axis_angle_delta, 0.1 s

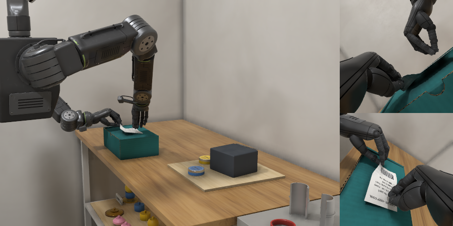R 494 161 112, -3 17 -98, 42 90 14, 0, tips 12 35 104, 18 42 106, 4 41 105, -11 43 102, -24 44 92. L 466 258 103, 79 -13 -60, -60 10 -80, 0, tips 14 -36 103, 17 -43 105, 4 -42 105, -10 -38 102, -23 -40 92. Base. Camera -186 -1322 464, 48 86 -18, 87 -49 -1

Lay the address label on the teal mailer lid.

right position: 0.1 0.2 -0.8; gripper: 0.0; thumb: 0.0 0.3 -0.1; index: -0.1 -0.2 -0.1; middle: 0.0 0.0 0.0; ring: 0.0 0.1 0.0; little: 0.0 0.0 0.0
left position: 0.0 0.0 0.0; thumb: 0.2 -2.7 -1.6; index: -0.2 2.2 -1.3; middle: 0.0 1.2 -0.8; ring: 0.0 0.0 0.0
base: 0.0 0.0 0.0
